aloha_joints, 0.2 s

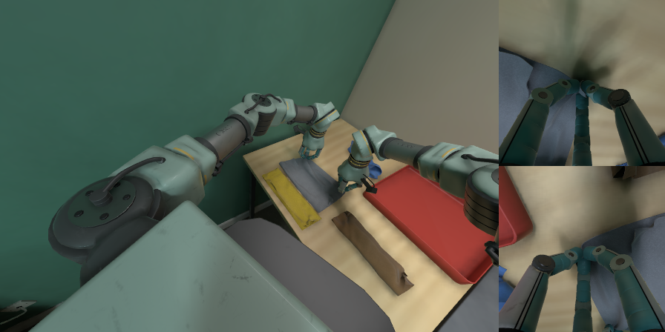R joints 92 -3 -125 56 -97 80 104, 593 -14 28, 5 -13 -99, -34 93 -14, 1, tips 0 -7 148, 8 5 148, -6 7 148. L joints 83 16 -104 48 -115 83 36, 669 184 18, 11 5 -99, 90 42 12, 3, tips 0 8 149, 9 -5 148, -9 -5 148. Torso joints 361. Base. Camera 86 50 590, 49 41 -77, 64 -77 0
[1.442, 0.277, -1.808, 0.838, -2.009, 1.442, 0.625, 0.02, 0.000, 0.008, 0.149, 0.009, -0.005, 0.148, -0.009, -0.005, 0.148, 1.609, -0.057, -2.177, 0.985, -1.692, 1.389, 1.808, 0.01, 0.000, -0.007, 0.148, 0.008, 0.005, 0.148, -0.006, 0.007, 0.148, 0.361, 0.000, 0.000, 0.000]

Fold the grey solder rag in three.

[1.439, 0.277, -1.809, 0.841, -2.009, 1.442, 0.629, 0.00, 0.000, 0.004, 0.147, 0.004, -0.002, 0.146, -0.001, -0.001, 0.146, 1.608, -0.057, -2.177, 0.983, -1.692, 1.390, 1.807, 0.00, 0.000, 0.006, 0.140, -0.007, -0.004, 0.138, 0.008, -0.004, 0.138, 0.361, 0.000, 0.000, 0.000]
